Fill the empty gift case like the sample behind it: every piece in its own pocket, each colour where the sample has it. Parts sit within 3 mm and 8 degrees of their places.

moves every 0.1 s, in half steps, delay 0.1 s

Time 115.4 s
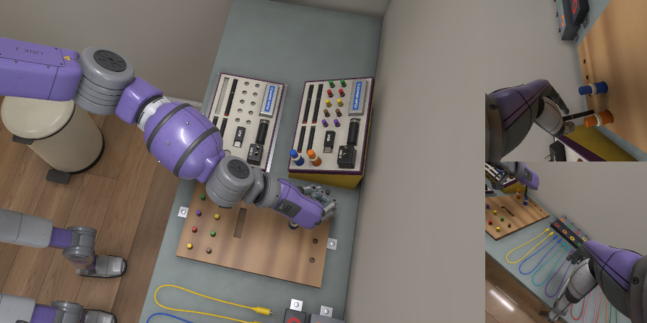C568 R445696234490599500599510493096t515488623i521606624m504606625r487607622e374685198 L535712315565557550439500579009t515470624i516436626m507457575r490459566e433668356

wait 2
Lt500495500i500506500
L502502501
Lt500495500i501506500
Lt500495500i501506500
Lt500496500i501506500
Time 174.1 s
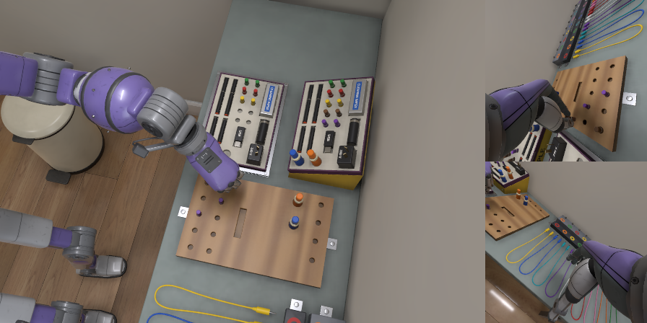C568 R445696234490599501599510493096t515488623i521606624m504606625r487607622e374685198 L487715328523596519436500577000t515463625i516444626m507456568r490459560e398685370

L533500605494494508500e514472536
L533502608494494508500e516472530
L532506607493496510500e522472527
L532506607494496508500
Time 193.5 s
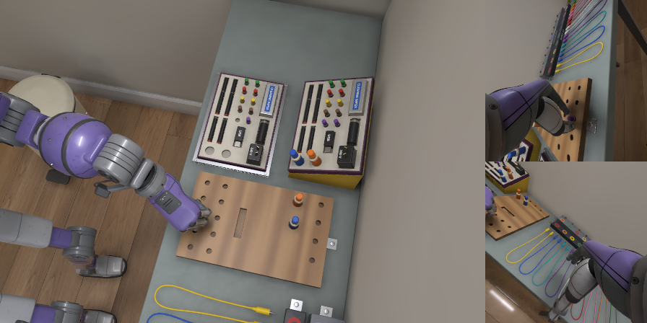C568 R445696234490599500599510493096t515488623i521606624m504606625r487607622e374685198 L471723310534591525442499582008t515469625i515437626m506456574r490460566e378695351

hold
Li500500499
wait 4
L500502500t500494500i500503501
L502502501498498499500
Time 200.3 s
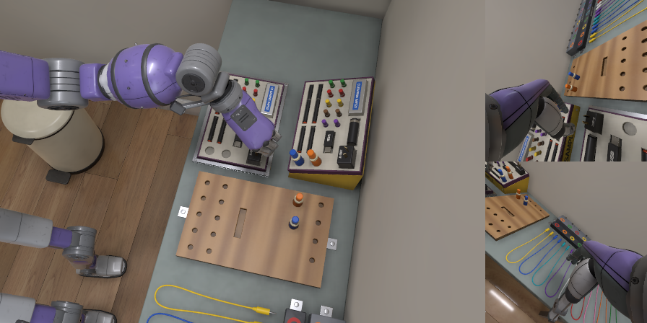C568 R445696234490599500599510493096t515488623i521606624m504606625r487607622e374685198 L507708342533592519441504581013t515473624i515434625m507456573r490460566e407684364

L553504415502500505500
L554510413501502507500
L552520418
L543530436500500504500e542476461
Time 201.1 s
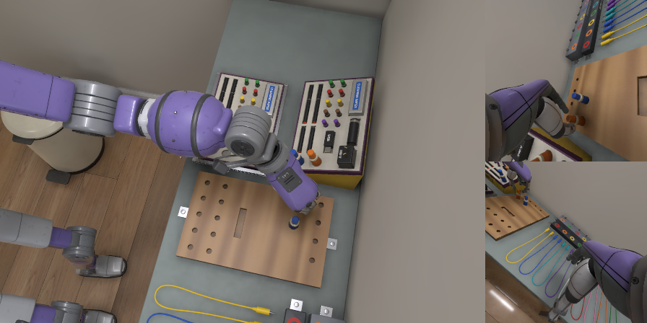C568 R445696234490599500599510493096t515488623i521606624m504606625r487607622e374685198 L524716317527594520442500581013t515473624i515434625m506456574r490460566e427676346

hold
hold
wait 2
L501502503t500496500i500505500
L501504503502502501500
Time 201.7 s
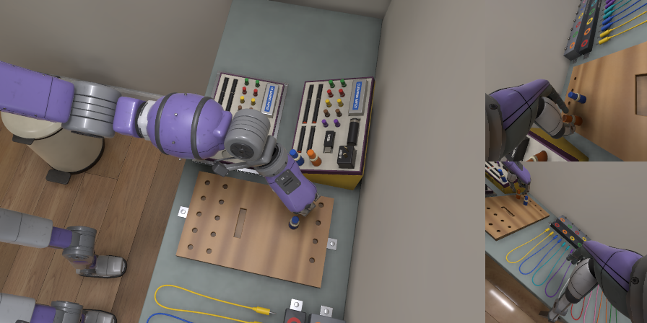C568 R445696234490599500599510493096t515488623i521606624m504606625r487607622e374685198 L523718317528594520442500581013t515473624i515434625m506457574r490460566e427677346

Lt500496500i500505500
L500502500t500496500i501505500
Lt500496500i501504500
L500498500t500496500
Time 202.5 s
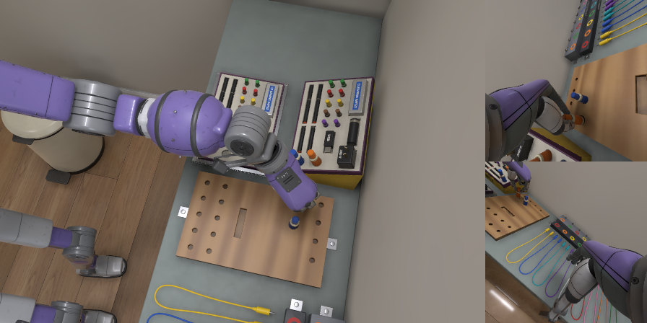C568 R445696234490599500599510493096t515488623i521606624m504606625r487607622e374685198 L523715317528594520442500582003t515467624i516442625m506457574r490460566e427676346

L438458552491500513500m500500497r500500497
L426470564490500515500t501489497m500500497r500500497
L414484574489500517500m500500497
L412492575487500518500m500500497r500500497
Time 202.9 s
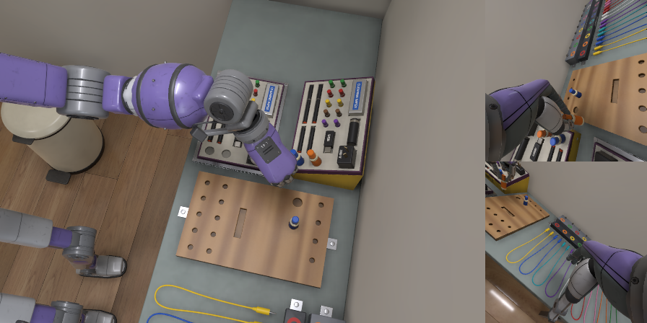C568 R445696234490599501599510493096t515488623i521606624m504606625r487607622e374685198 L510707328519597514442500582002t515466624i517442625m506456570r490460561e421679356

L412502575488500519500
L415510572488500519500m500500497r500499497
L430522559490500515500e446512536
L446532545493500510500
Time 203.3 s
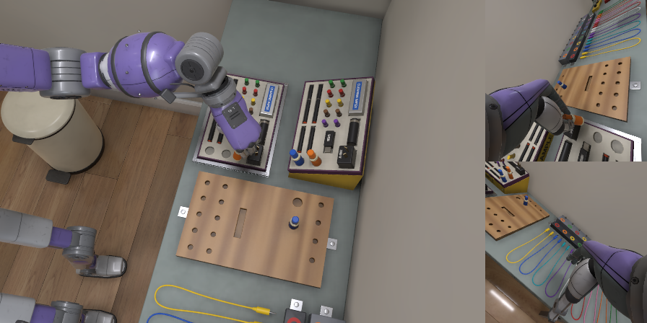C568 R445696234490599501599510493096t515488623i521606624m504606625r487607622e374685198 L492708342508600506442500582002t515466624i517442625m506456566r490459558e409681368

L470532525496500507500m500500497r500499498
L490522511
L500512500
Lt502489496m500499499r500499499
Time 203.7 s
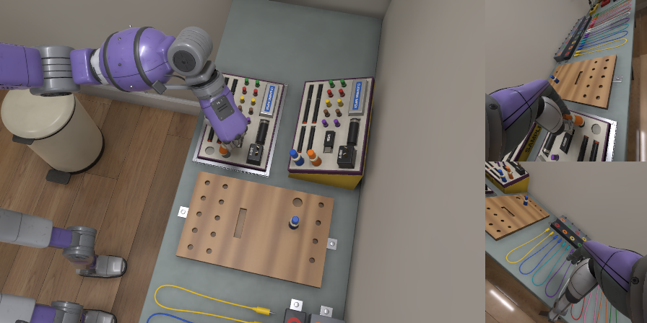C568 R445696234490599500599510493096t515488623i521606624m504606625r487607622e374685198 L486714346504600503442500582002t515466624i517442625m507456563r490458556e402683371

hold
hold
hold
L502506501498498499500
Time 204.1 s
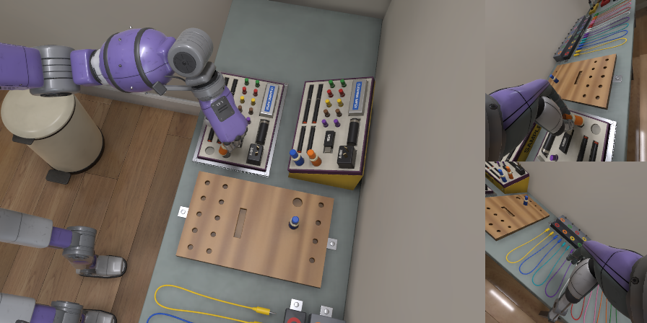C568 R445696234490599500599510493096t515488623i521606624m504606625r487607622e374685198 L486714346504600503442500582002t516466624i517442625m507455563r490457556e402683371

L504512500496498500500
L507514504
L510508507501500498500
L502504501511500487500
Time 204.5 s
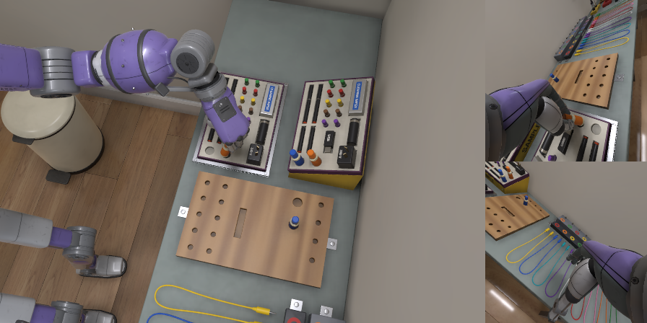C568 R445696234490599500599510493096t515488623i521606624m504606625r487607622e374685198 L487716347504600501442501581002t516466624i517442625m507455563r490457555e402683370

L488504492520500474500
L480506486523500467500
L479506488523500467500
L488506492513500478500
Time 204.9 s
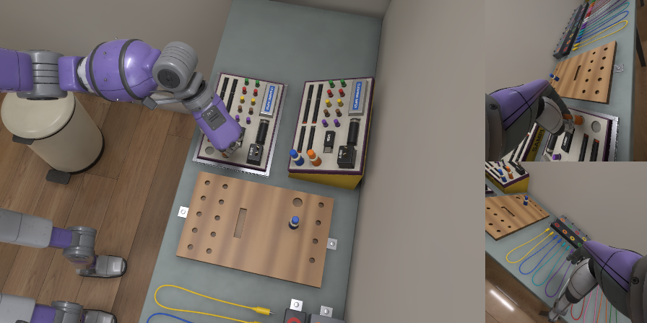C568 R445696234490599500599510493096t515488623i521606624m504606625r487607622e374685198 L486717346518598512442501581002t516466624i517442625m507455563r490457555e395686370

L494506495
hold
hold
hold
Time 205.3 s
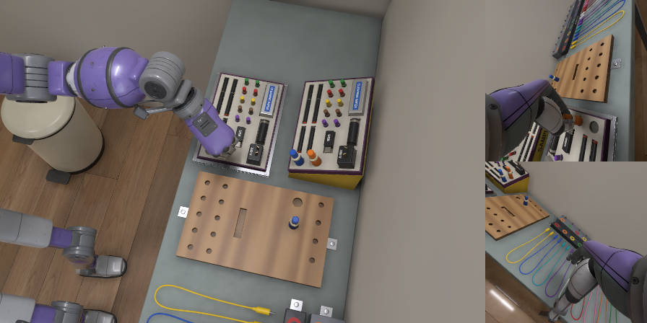C568 R445696234490599500599510493096t515488623i521606624m504606625r487607622e374685198 L485717345528594518442502581002t516466624i517442625m507455563r490457555e389688370

hold
hold
L500502500t501495499i501506499
Lt501500500i500501500
Lt500501500i500499500
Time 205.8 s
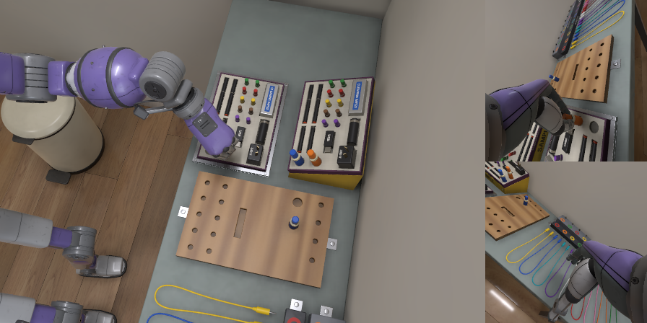C568 R445696234490599500599510493096t515488623i521606624m504606625r487607622e374685198 L485717345528594518442501581002t516466624i517442626m507455563r490457555e390688370

Lt500502500i500498500
Lt500502500
L500498500t500503500i500497500
L500488500t500504500i499494499m500501504r500502504
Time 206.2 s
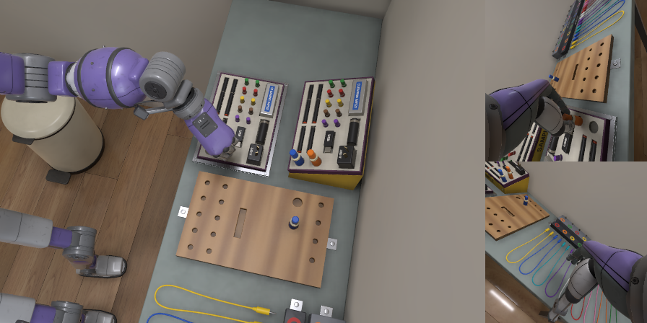C568 R445696234490599500599510493096t515488623i521606624m504606625r487607622e374685198 L485718345528594518442501581006t516469624i517440626m507455563r490457555e389688369

L503474499t499503500r500501505
L513454487m500501508r500501506
L529442468i499498500r500501506e549494482
L548448443502500501500t500501500r500501505e570494463
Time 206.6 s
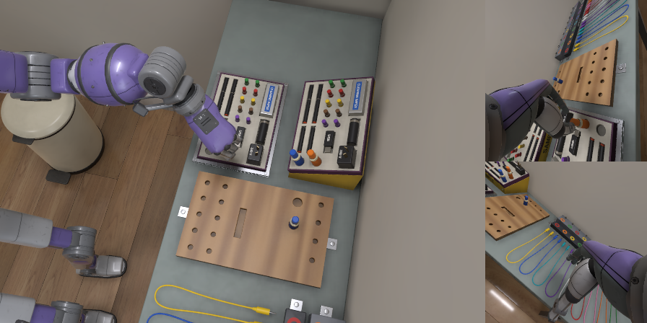C568 R445696234490599500599510493096t515488623i521606624m504606625r487607622e374685198 L486713344528594518442501581011t515472624i516434625m507456567r490458560e392687370

L563462426m500500502r500501504e581492449
L570476418m500500502
L573488416m500500502
L574500414501500498500m500500502
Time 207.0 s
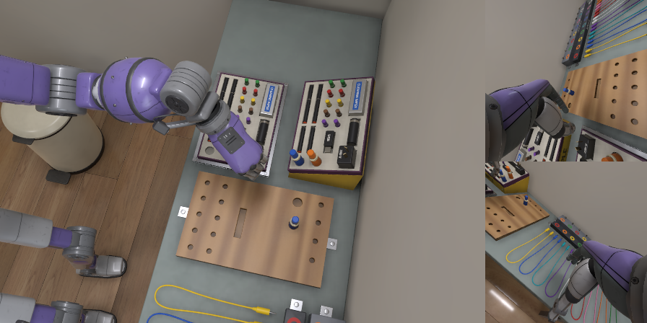C568 R445696234490599500599510493096t515488623i521606624m504606625r487607622e374685198 L498704331527594519442500581012t515473624i515433625m507457572r490460566e408685361

L574510414
L569524416e557476443
L566538421e556466463
L551550443e541470480
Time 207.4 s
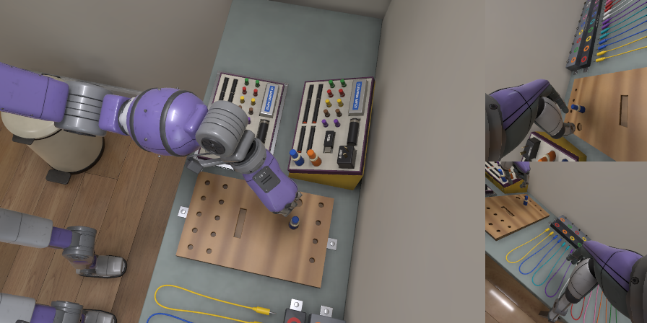C568 R445696234490599500599510493096t515488623i521606624m504606625r487607622e374685198 L515707311527594520442500581012t515473624i515433625m507457573r490460566e422680348

L533556465e524480492
L513552482e509492500
L504538496e502498505
L499520502
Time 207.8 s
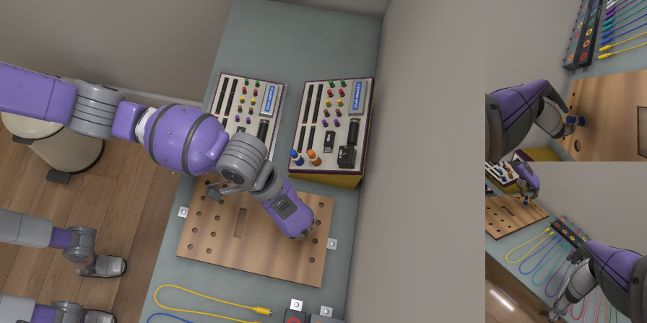C568 R445696234490599500599510493096t515488623i521606624m504606625r487607622e374685198 L521716304527594520442500581012t515473624i515433625m507457574r490460566e428676345

hold
hold
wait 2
L499504502503500499500t500496500i500504500
L497506501i501509500
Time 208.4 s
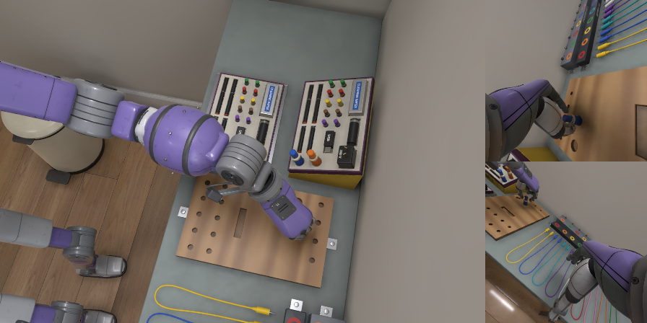C568 R445696234490599500599510493096t515488623i521606624m504606625r487607622e374685198 L521718304528594519442500581012t515473624i515433625m507457574r490460566e428676346

L498506499i500505500
Lt500497500i500505500
Lt500497500i499500500
L500498500t500497500
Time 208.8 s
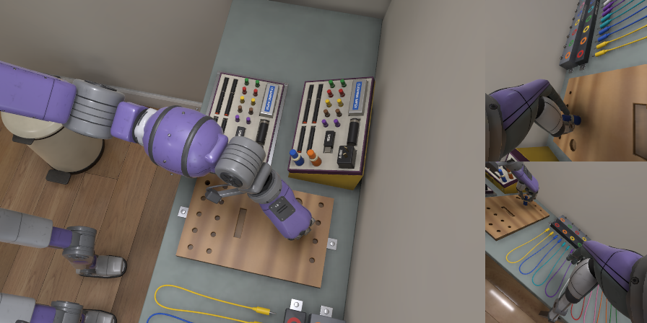C568 R445696234490599500599510493096t515488623i521606624m504606625r487607622e374685198 L520719305528594520442500581005t515469624i516440625m507457574r490460566e428676346

L500486500t499500500i500502500
L499468502t500497499i501507498r500500499
L492444512496502503500t500493498i501510497m500500497r500500497
L480430523495502506500t501492498i502509497
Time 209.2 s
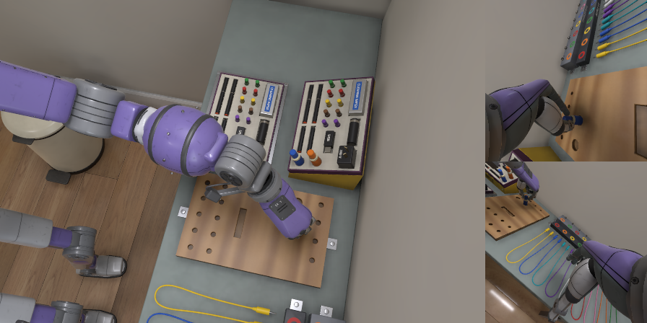C568 R445696234490599500599510493096t515488623i521606624m504606625r487607622e374685198 L520716305528594520442500581003t515467624i516442625m507457574r490460566e428676346

L461430543493500510500t500501501i500497502m500500501r500500501
L443440561494500513500i499495502
L431454575494500513500t500499500i499500500m500500501r500500501
L424468581492500512500t500501500i500499500m499499501r500500501
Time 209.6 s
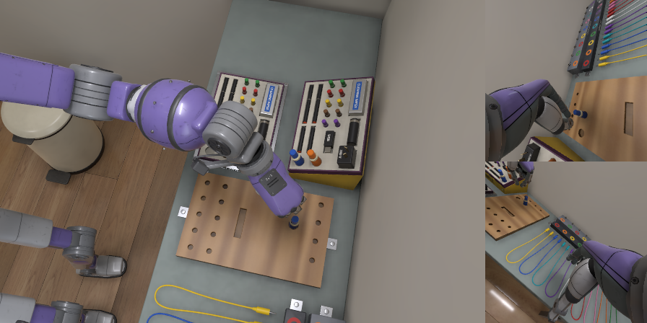C568 R445696234490599501599510493096t515488623i521606624m504606625r487607622e374685198 L514704310524596517442500582000t515463623i517446625m507457572r490460564e426675356

L422484582492500512500t500499500i500498500
L448494555496500509500
L480500523
hold
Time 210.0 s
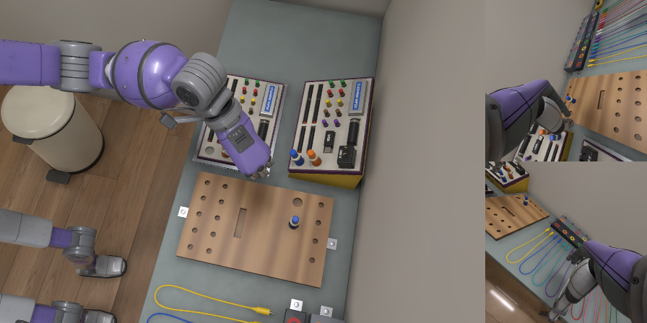C568 R444696234490599501599510493096t515488623i521606624m504606625r487607622e374685198 L498698327517598512442500582000t515464624i516444625m506456574r490460566e416676369

hold
L500500500
hold
L500500500
hold
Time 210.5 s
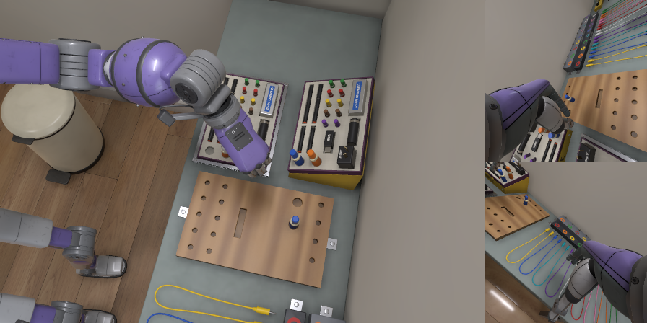C568 R445696234490599500599510493096t515488623i521606624m504606625r487607622e374685198 L498698327516598512442500582000t515464624i516443625m506456574r490460566e416676370

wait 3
L511492487501500498500t500504500i499495500
L524488474502500496500t500509500i499491500
L543494454503500495500
L556510441506500492500
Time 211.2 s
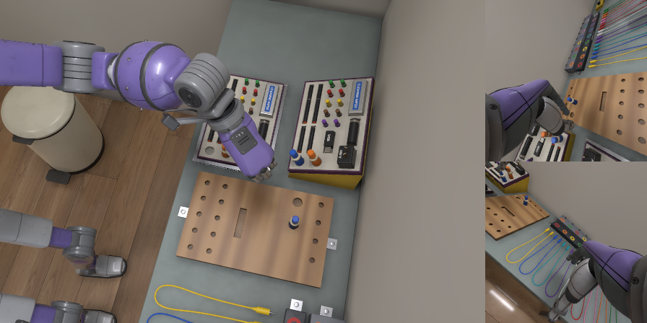C568 R445696234490599500599510493096t515488623i521606624m504606625r487607622e374685198 L500697325517598512442500582004t515467624i516440625m506456574r490460566e418676368

L562524433507500490500
L562536433505500489500
L558552437505500489500
L548564448505500489500
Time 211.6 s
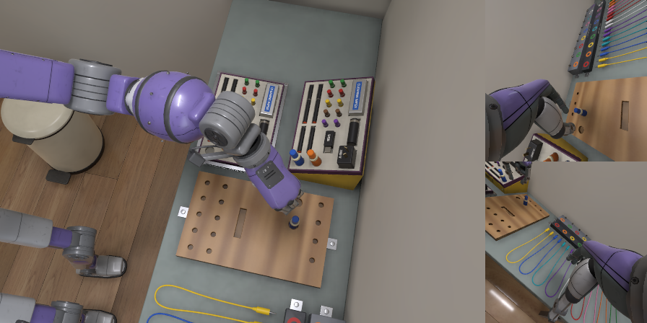C568 R445696234490599500599510493096t515488623i521606624m504606625r487607622e374685198 L514702311523596516442500582012t515472624i516435625m506456574r490460566e426674356

L534568463504500491500
L518562482504500493500
L508550493
L501538498
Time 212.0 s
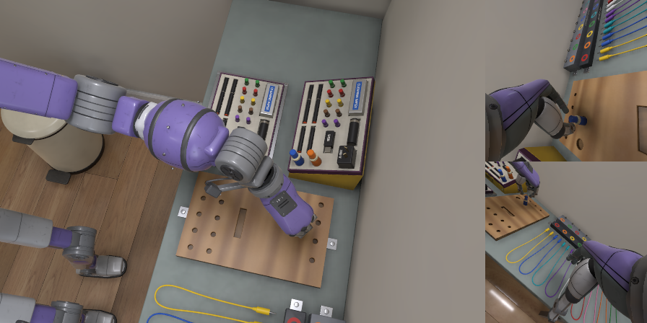C568 R445696234490599500599510493096t515488623i521606624m504606625r487607622e374685198 L520714305527594520442500582012t515472624i516434625m506456574r490460566e429675347

L500520500
hold
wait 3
L499502502500498500500t500495500i500503500
Li501508501
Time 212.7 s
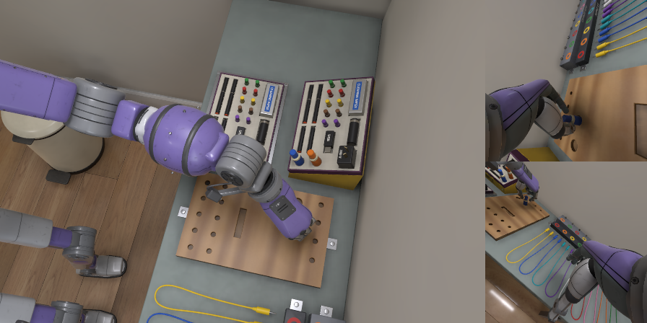C568 R445696234490599500599510493096t515488623i521606624m504606625r487607622e374685198 L521719305528594520442500582012t515472624i516434625m506456574r490460566e428676346

L500502500
L501500498499500502500t500497500i500504500
Lt500497500i500502499
L500498500t500501500i500502499
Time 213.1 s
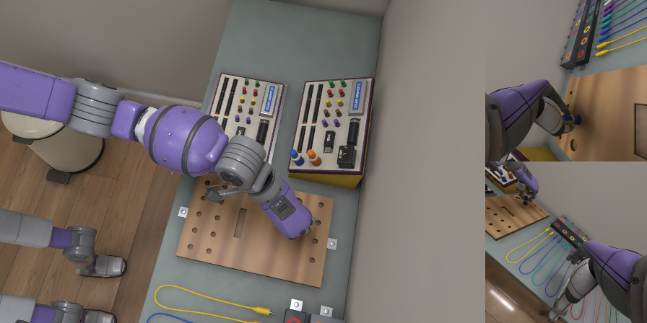C568 R445696234490599500599510493096t515488623i521606624m504606625r487607622e374685198 L521719305528594520442500581005t515468624i516441626m506456574r490460566e428676346

L500486500t500497499i501506499m500501499
L499468502t500494498i501510498m501500497r500500497
L492446512499500502500t500495499i500505499
L480430523497500505500t500495499i500505499m500500497r500500497
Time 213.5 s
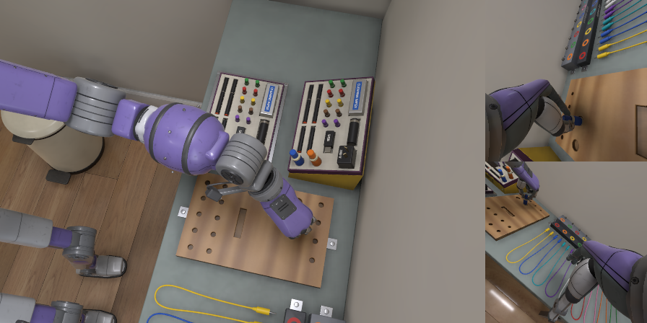C568 R445696234490599500599510493096t515488623i521606624m504606625r487607622e374685198 L521716305527594520442500581003t515468624i516443625m506456573r490460565e428675347

L461428543493500510500t501494498m500500497r500500497
L443436561492500512500t501493498i501506498m500500497r500500497
L429454576492500512500t501492498i501508497m500500497
L424468581492500512500t501491498i502509497m500500497r500500497
